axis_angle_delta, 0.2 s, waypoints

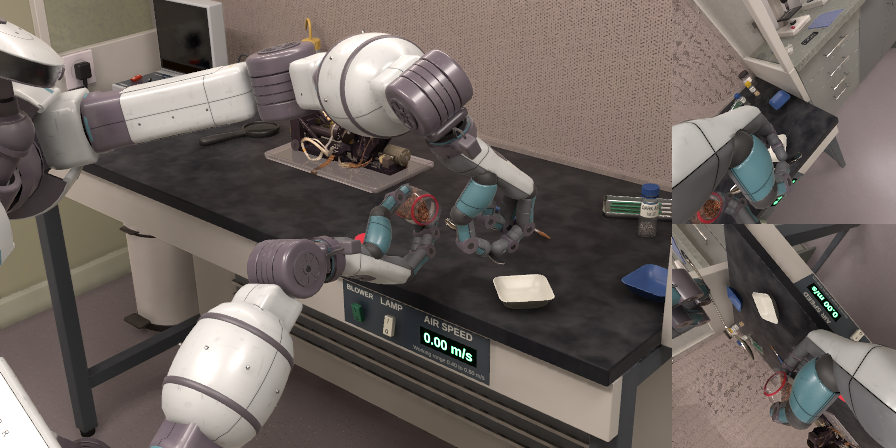R 770 9 121, 47 78 41, 49 16 -86, 44, tips 22 23 153, 30 87 154, 5 88 154. L 866 -148 128, -14 -6 -99, -86 -49 15, 0, tips 24 -45 134, 28 -66 136, 9 -55 79. Camera 749 -1368 744, -7 91 -42, 100 5 -5

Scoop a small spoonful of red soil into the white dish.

right position: 0.1 -0.1 0.2; rotation: 0.78 -0.61 0.17 0.1; gripper: 2.9; thumb: 0.2 3.2 -0.8; index: 0.0 -1.9 -0.5; middle: 0.0 -1.3 -0.4
left position: -0.3 0.3 0.1; rotation: -0.28 0.92 -0.27 0.2; thumb: 0.1 -0.9 -0.4; index: 0.1 0.7 -0.4; middle: 0.0 0.0 0.0
